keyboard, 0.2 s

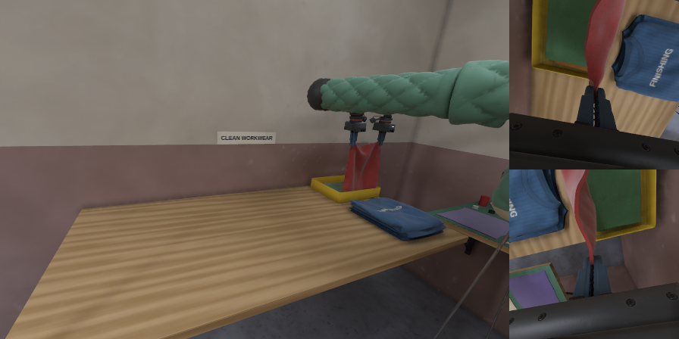R 772 184 1363, 0 100 0, -40 0 92, 3. L 567 185 1273, 7 100 3, 40 0 -92, 4. Base. Camera 531, 2 28 96, 100 -7 0

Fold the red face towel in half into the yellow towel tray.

R> x2 L> x2
